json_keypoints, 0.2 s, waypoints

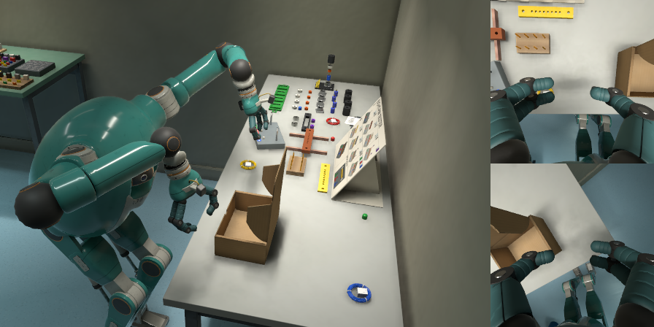R 463 -246 200, 35 4 -93, -38 -90 -18, 48, tips 0 -33 130, 12 32 131, -12 32 131. L 460 256 201, 34 3 -94, 10 -100 0, 49, tips 0 33 129, 12 -32 130, -12 -32 131. Base. Camera 844 -1061 943, -27 80 -53, 94 34 3
{"right": {"points": [420.4, -250.6, 311.8, 476.0, -215.0, 205.9, 449.7, -276.9, 193.4], "thumb": [0.0, -33.1, 129.9], "index": [11.5, 32.5, 131.0], "middle": [-11.5, 32.2, 130.7]}, "left": {"points": [419.1, 252.7, 313.4, 463.5, 222.3, 200.8, 456.9, 290.7, 200.6], "thumb": [0.0, 33.5, 129.5], "index": [11.5, -32.3, 130.5], "middle": [-11.5, -32.4, 131.0]}, "base": [0.0, 0.0, 0.000]}

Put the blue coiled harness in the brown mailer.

{"right": {"points": [420.5, -250.5, 311.6, 476.1, -214.8, 205.8, 449.7, -277.0, 193.2], "thumb": [0.0, -32.9, 129.5], "index": [11.5, 32.4, 131.0], "middle": [-11.5, 32.4, 130.9]}, "left": {"points": [419.1, 252.8, 313.3, 465.2, 205.4, 200.7, 455.2, 307.7, 200.5], "thumb": [0.0, 56.2, 144.4], "index": [11.5, -57.7, 145.9], "middle": [-11.5, -57.8, 145.4]}}
